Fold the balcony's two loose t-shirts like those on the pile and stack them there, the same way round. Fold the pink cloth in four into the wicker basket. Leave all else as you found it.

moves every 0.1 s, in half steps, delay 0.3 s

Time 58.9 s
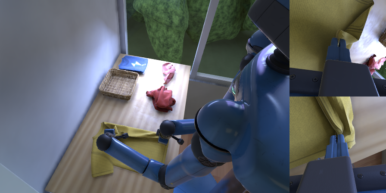C548 R533753391503596528532473591002e605713400 L460749393503580561495440580003e530711324

hold
hold
hold
hold
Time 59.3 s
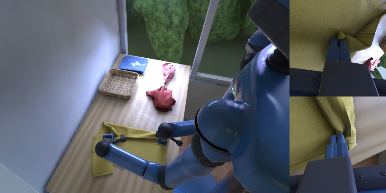C548 R532755391506595531531469590002e603713399 L460756392506577563486438577003e530711324

L500496500
R501496503 L504484505497502501500
R502490504499500502500 L510470511495506504500
R503486507499500506500 L515454518491510506500
R503484507498500508500 L519442526490512508500
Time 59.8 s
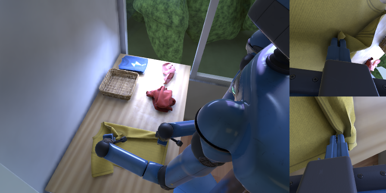C548 R532755391506595530531469590002e603713399 L460755392506578563486439578003e530711324

R505484508498500508500 L522442530488514509500
R504486509499500506500 L522450530488514509500
R504488509499500506500 L520460533488516509500
R502490508496500507500 L521472534487518510500
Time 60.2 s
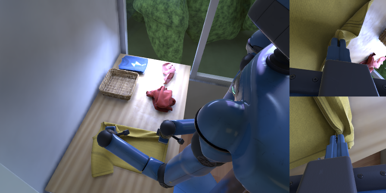C548 R533752393502596529533472590002e606713400 L463744397506582557496443582003e529711326

R502492508496500507500 L524478538484520514500
R504494509497498505500 L526480542483520516500
R505494510495498504500 L527482545482522515500
R505494510494500506500 L526486546483522513500
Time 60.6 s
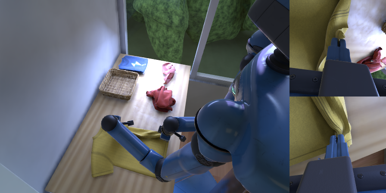C548 R534749395496596526534476591002e610714401 L469736405505589546513454588003e526709333

R503496511494500506500 L522490549483522513500
R503498511495500504500 L521494550482522515500
R503498511495500504500 L518500551483522513500
R504498509493498503500 L515506549482520510500
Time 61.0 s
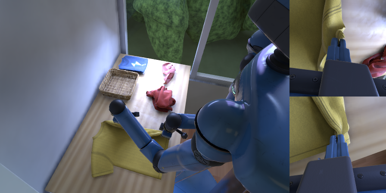C548 R535748397493597523534481592002e613714402 L474733414502594534530467589003e525707339

R504500509494498501500 L515514549480522509500
R503500511494500501500 L514522551479522511500
R504500512493500500500 L513532552479522511500
R505502510493498500500 L511536551480520509500
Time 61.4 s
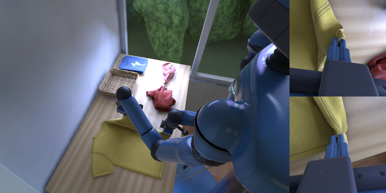C548 R535748399490598518534486593002e616714403 L478735427498598519549485586003e523702353

R504502509494498501500 L508532540484516507500
R501502506496500500500 L506524529488512504500
R501500503 L502514515
hold
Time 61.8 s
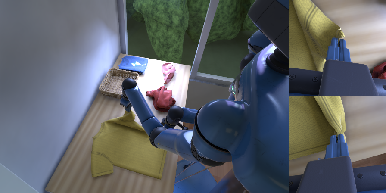C548 R536749402490599513533491594002e618714403 L480742437493600504562501579003e522695365

L501498498
L501498498500502500500
hold
hold
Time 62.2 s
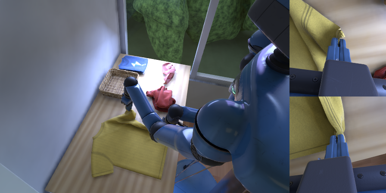C548 R536749402490599512533492594002e618714403 L480744439492600502563503577003e522693368

hold
hold
R502504508496500500500 L501508517500502500500
R504508517491498499500 L501518533500506500500
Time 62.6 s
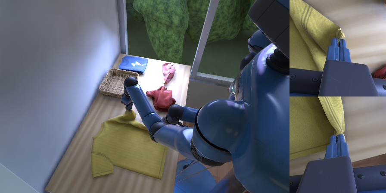C548 R536749402490599512533492594002e618714403 L480744439492600502564504577003e522693367

R506508520487498499500 L499520539498510499500
R507508519488498497500 L497516536500510500500
R503502507496500500500 L492498514510500499500
R499494494505500503500 L487480487518490497500
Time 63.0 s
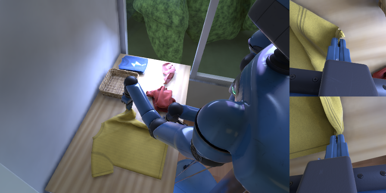C548 R537750405491599506532497595002e619714402 L480747445493600502567504574003e520688373

R497490486511500505500 L481466465521484496500
R496490483512502503500 L482460454521482496500
R498492485511502502500 L483466452522482495500
R497494486511502502500 L483478455523480493500
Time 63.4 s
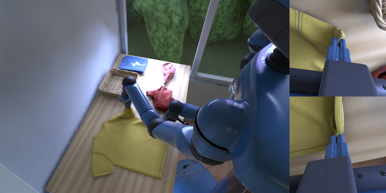C548 R537750405489599508532496595002e620713403 L477744444494599512563495577003e520692367

R494498487511502502500 L482484456524480491500
R495498485509500501500 L482486454522480490500
R496498483509500501500 L483490452522482490500
R498500485507502500500 L483496452522482488500
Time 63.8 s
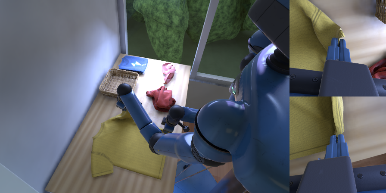C548 R536748402488598516534488593002e619714403 L474738434495596529550477583003e522701354

R497502486507502497500 L483502452520482486500
R494502487508502495500 L484508453518480485500
R494504487506500494500 L484514453517480484500
R497506486506500494500 L482516454517482484500
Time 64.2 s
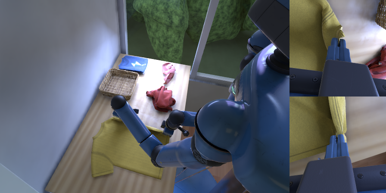C548 R535749399489597522534483592002e617714403 L470736423499590544536460584003e524706342

R497506486504502493500 L483516455515484483500
R496506488505502491500 L486518454512484484500
R496508488504500490500 L486524454509486482500
R496510488502500492500 L485528456509486482500
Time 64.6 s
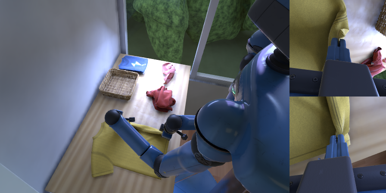C548 R534750396493596526534477591002e613714403 L466739414502584554520447583003e526709335

R497510489502500492500 L486530458508486484500
R497510489502500492500 L487530459505486484500
R497512489502500492500 L487532459504488486500
R498512492500500493500 L488534462503488488500
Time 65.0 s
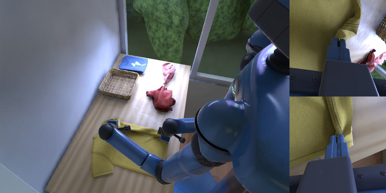C548 R533752393500596529533472590002e607714401 L463746403507579561502439579003e528710328

R498510492499500494500 L491530469502490489500
R499508494500500496500 L494522480500494493500
L496512491499496497500
L499502497
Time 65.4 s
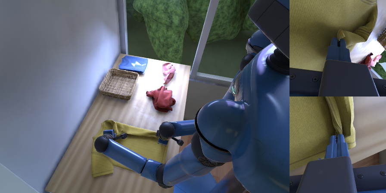C548 R533754391505595530531470590002e604713399 L460753395509577564489437577003e528711325

hold
hold
R500500500 L500500500
L500500500501500498500
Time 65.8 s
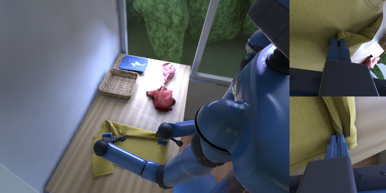C548 R533755391506595530531470590002e603713399 L460754393509577564487438577003e528711325

L498500499
L494498499
L489496498
L488494497
L490496496
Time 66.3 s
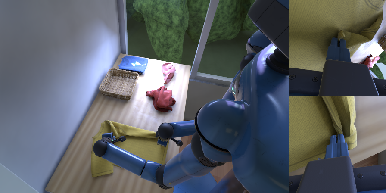C548 R533755391506595530531470590002e603713399 L459754393510576564486438577003e527711325

L496498500500502500500
hold
hold
hold
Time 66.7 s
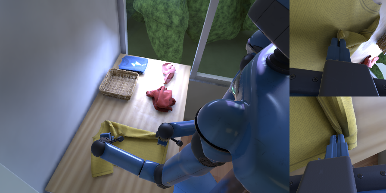C548 R533755391506595530531470590002e603713399 L457754393510576564486438577003e525710325

R500500500500500500514 L501500498500500500513
hold
hold
hold
R500498500500500500497
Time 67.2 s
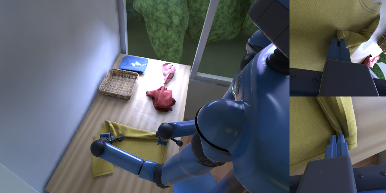C548 R533755391506595530531470590002e603713399 L457754393510576564487438577003e525710325

R500498500500500500492
R500500500500500500492
R500500500500500500492
R500500500500500500509
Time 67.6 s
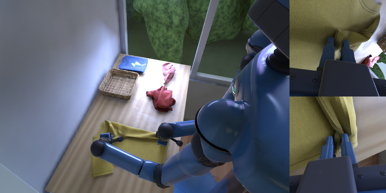C548 R533755391506595530531470590016e603713399 L457754393510576564487438577016e525710325

hold
hold
hold
hold
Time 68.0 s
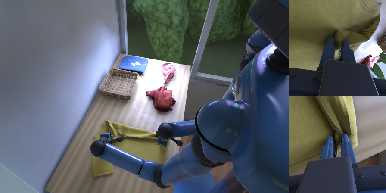C548 R533755391506595530531470590016e603713399 L457754393510576564487438577016e525710325

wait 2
R498498492496500502500 L500498488
R494498482489500503500 L501498472497498501500
R494498475483500504500 L502498462494498501500
R491494473480500506504 L504494455493500503504
R491492476483500508500 L504488455486504508500
R494488480488500509508 L502482462478508512508
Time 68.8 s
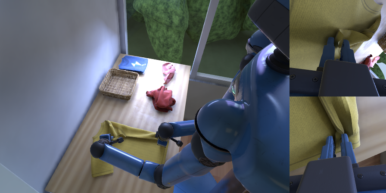C548 R532755388505597525531475592016e603713399 L457753389509577563487439578016e527711324

R496486483489500510500 L504474470476510513500
R496484488489500510504 L507468476476510513508
R496480495493500512500 L509466482476508513500
R497476501498498515503 L511468486474508515503
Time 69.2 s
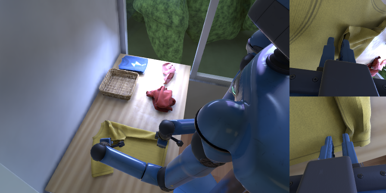C548 R530753383499599513532488594024e605713400 L458750379506585553494448585024e529711323

R499474506500498519500 L512468488476508516500
R502470513500500519504 L512466488476506516504
R503466518500500519500 L512464488476506516500
R504464524500498519503 L513462490476506516503
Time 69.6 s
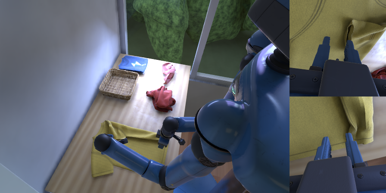C548 R529749382490599509533495594031e608714401 L460744376500593538503462593031e530712324

R508462529502498520500 L513462490474506515500
R511460532502500520500 L513462490474506515500
R508466529501500514500 L511470493481506512500
R505474522501500510500 L508480495488504509500
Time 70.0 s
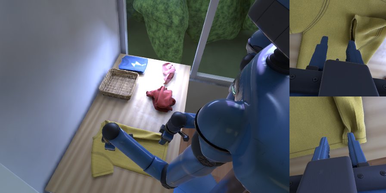C548 R530742386475597509532500595038e615714403 L462736373489597521511481597038e532712325

R503486511 L504490498494502506500
R501496503501500503503 L501498498497502501503
hold
L500500500500500500500
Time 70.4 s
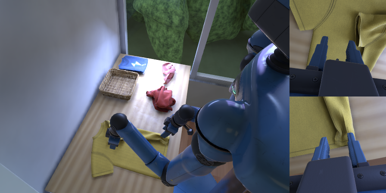C548 R532734392464593509532503595038e623713405 L465729372480598507516497599038e533712327

hold
R500500500500500500503
hold
hold
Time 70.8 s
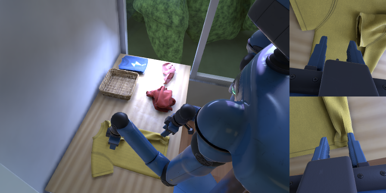C548 R532734393463592510532503595041e623713405 L465729371480598506517498599041e533712327

hold
R488502512499502497500 L508500502500506500500
R476502523498504496500 L517502506500512500497
R464504536499506494500 L526506511498518499500
R453506546499508494497 L534508514498522499500
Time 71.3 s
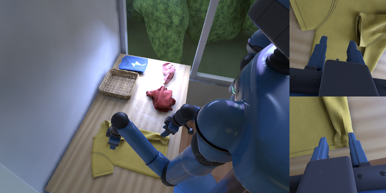C548 R531734393463593510532503595041e623713405 L465729371480598506517498598041e533712327

R445506551497508493500 L536510515497524501500
R447506552497510493500 L536512515497526501500
R448506550497510493500 L538512514498526499500
R448506550497508493500 L537510516500524500500
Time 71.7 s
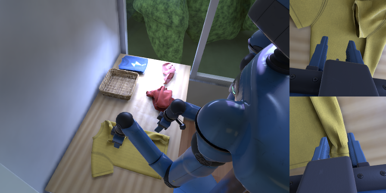C548 R521735403469595509537503593038e611714402 L472731374481598508534499594038e537713325

R448506550497508493500 L537510516500524500500
R448506550499510494500 L536510515498526499500
R448506550499510494500 L537510513498526499500
R448506550497508493500 L537510513498524499500
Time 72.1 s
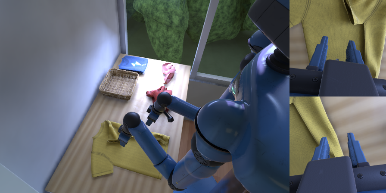C548 R511737413474596509543504590038e601713403 L480733377482598510549500587038e541713323

R448506550497508493500 L536510515497524501500
R448504550499510494497 L537510516497526501497
R448504550499510494500 L538510514500526500500
R448506550497508493500 L537510513500526500500
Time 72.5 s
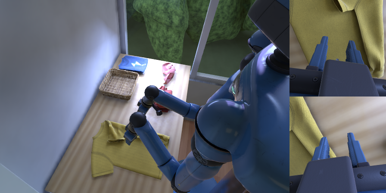C548 R497739426481598508550503586038e583708408 L489736381484598512567502574038e545714320

R449506549497508493500 L536512515498524499500
R448504550497508493500 L536510515498524499500
R448506550497508493500 L537510513498526499500
R446506549499510494500 L538510514498526499500
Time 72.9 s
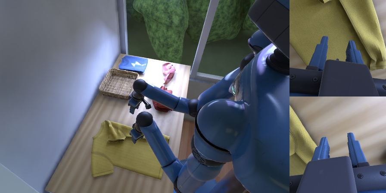C548 R487740436486599507555502583035e572704412 L496738384486598513579503561038e547714318

R446506549499510494500 L538512514498524499500
R449504549496508495500 L536510515500524500500
R460502539498506496500 L528508512500520500500
R472502527499504497500 L521506508500514500500
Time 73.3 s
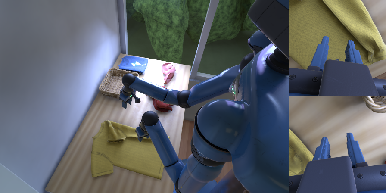C548 R474742448492600506562500579035e555690421 L505741387490598514590503543035e549714316

R485500512 L512502503500508500500
R496498502
hold
hold
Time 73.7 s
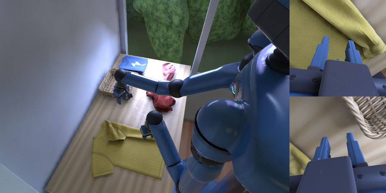C548 R467742455495600504564500576035e546680426 L510742389491598515595504532035e549714315

hold
R500500500500502500500 B500500501
B500498505
B500496514
B500493524
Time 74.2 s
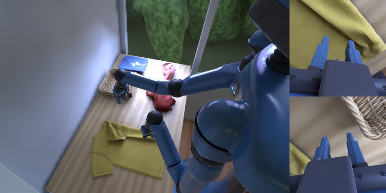C548 R468742454495600504564500577035e546680426 L510742389491598515595504532035e549714315

B499489533
B499486542
B500484550
B500482557
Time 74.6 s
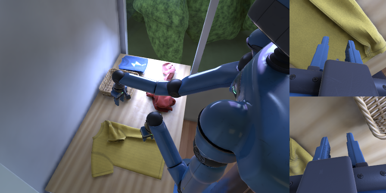C548 R463743449495600504561500579035e543680424 L509742386490598515593504537035e554714314

B500480564
B500478569
B500477574
B500476577
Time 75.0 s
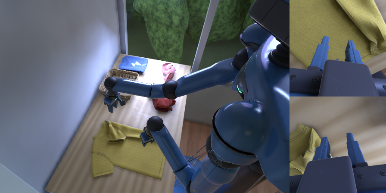C548 R454742435494600503549500587035e537680422 L508742379488598513587504550035e562714313

B501475578
B501475579
B500476579
B500476576
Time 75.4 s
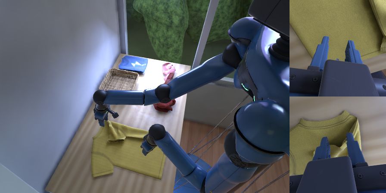C548 R444742409494600502529500596035e527680415 L509742367486598510573504568035e576714314

B500477572
B500479568
B500481563
B500482556
